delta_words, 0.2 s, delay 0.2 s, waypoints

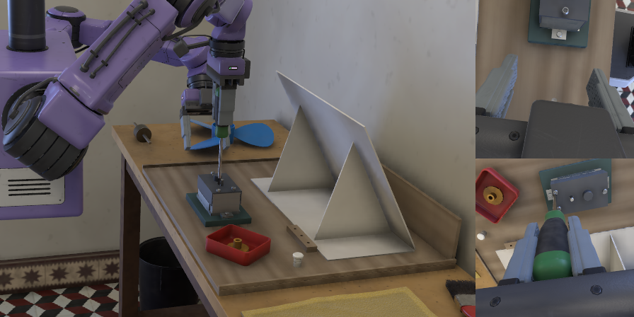R -1 429 1437, 1 100 -1, -30 1 95, 30. L -31 548 1613, 14 82 -55, -97 0 -25, 78. Base. Camera 1486, 2 34 94, 100 -7 0

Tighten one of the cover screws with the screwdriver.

R down 1 near 1 ccw 57 close 30 L right 0 B500500500
